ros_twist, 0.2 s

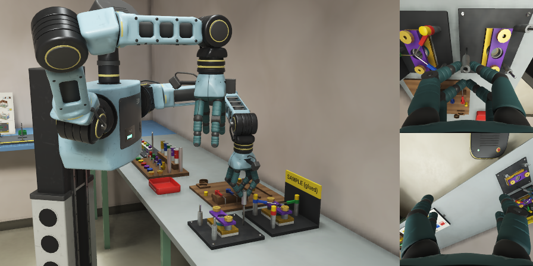R 389 -272 381, 0 0 -100, 0 100 0, 112, tips 19 -66 131, 19 66 131, -19 66 131, -19 -66 131. L 440 104 123, -3 9 -100, -85 -53 -3, 10, tips 19 12 131, 19 -14 131, -19 -6 128, -19 6 128. Base. Camera 509 -1156 566, -16 97 -20, 99 16 1

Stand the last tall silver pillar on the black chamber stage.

right_twist: {linear: {x: 0.000, y: 0.000, z: 0.000}, angular: {x: 0.00, y: 0.00, z: 0.00}}
right_gripper: {position: 0.112}
right_thumb: {thumb_x: 0.000, thumb_y: 0.000, thumb_z: 0.000}
right_index: {index_x: 0.000, index_y: 0.000, index_z: 0.000}
right_middle: {middle_x: 0.000, middle_y: 0.000, middle_z: 0.000}
right_ring: {ring_x: 0.000, ring_y: 0.000, ring_z: 0.000}
left_twist: {linear: {x: 0.001, y: -0.001, z: -0.018}, angular: {x: 0.00, y: 0.00, z: 0.00}}
left_gripper: {position: 0.000}
left_thumb: {thumb_x: 0.000, thumb_y: 0.000, thumb_z: 0.000}
left_index: {index_x: 0.000, index_y: 0.000, index_z: 0.000}
left_middle: {middle_x: 0.000, middle_y: 0.000, middle_z: 0.000}
left_ring: {ring_x: 0.000, ring_y: 0.000, ring_z: 0.000}
cmd_vel: {linear: {x: 0.000, y: 0.000}, angular: {z: 0.00}}
